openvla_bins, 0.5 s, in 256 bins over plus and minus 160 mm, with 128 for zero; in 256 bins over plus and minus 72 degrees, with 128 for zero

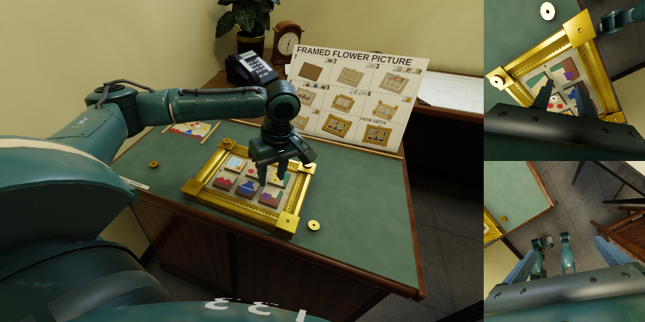R 355 112 212, 0 73 68, 80 41 -44, 110. L 73 41 574, 0 73 69, -92 27 -29, 42. Base. Head 37 43. Camera 1273, 0 -73 -68

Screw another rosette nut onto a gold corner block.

128 128 128 128 128 128 255 195 167 93 128 100 103 96 128 128 128 128 128
